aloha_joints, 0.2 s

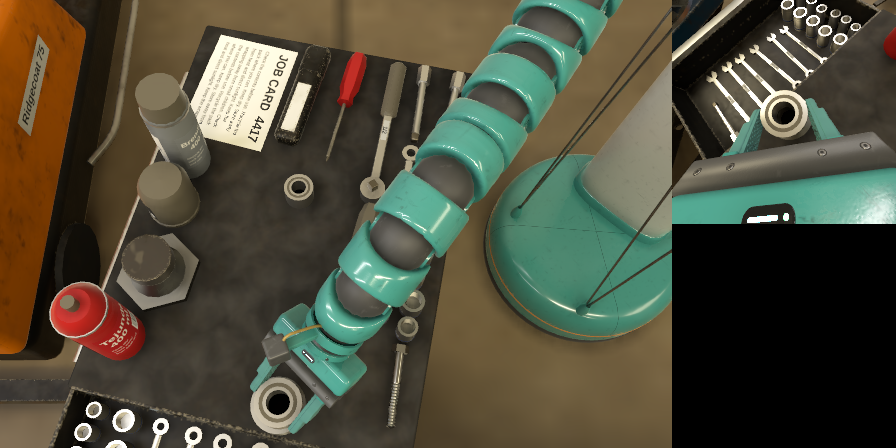R joints 28 26 -20 4 -16 -18 12, 946 -179 65, 68 -1 -73, -1 -100 0, 59. Torso joints 721. Camera 954 -67 846, -27 -27 -92, -71 71 0
[0.495, 0.456, -0.342, 0.066, -0.279, -0.311, 0.212, 0.54, 0.721]

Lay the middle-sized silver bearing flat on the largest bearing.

[0.492, 0.455, -0.338, 0.062, -0.279, -0.305, 0.211, 0.73, 0.721]
